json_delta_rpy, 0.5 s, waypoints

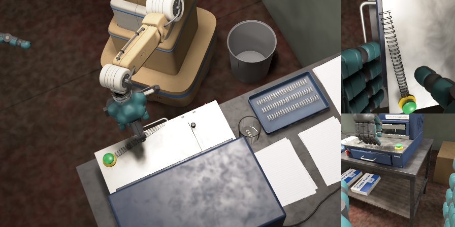R 679 -197 1029, 33 92 -21, 93 -36 -7, 156, tips 0 -96 181, 43 93 184, 14 93 184, -14 93 184, -43 93 184. L 727 313 962, 16 17 -97, 69 69 23, 51, tips 0 40 180, 43 -37 184, 14 -37 184, -14 -37 184, -43 -37 184. Camera 1274 832 2677, -34 -23 -91, -37 92 -10

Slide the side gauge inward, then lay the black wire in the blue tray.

{"right": {"position": {"x": -0.2, "y": -0.7, "z": -0.2}, "rotation": {"roll": -0.1, "pitch": 0.0, "yaw": 0.1}}, "left": {"position": {"x": -1.7, "y": 4.1, "z": -61.4}, "rotation": {"roll": -0.4, "pitch": 0.3, "yaw": 0.0}, "grip": 0.32, "thumb": {"thumb_x": 0.0, "thumb_y": -0.1, "thumb_z": 0.1}, "index": {"index_x": 0.0, "index_y": -0.7, "index_z": -0.3}, "middle": {"middle_x": 0.0, "middle_y": -0.7, "middle_z": -0.3}, "ring": {"ring_x": 0.0, "ring_y": -0.7, "ring_z": -0.3}, "little": {"little_x": 0.0, "little_y": -0.7, "little_z": -0.3}}}
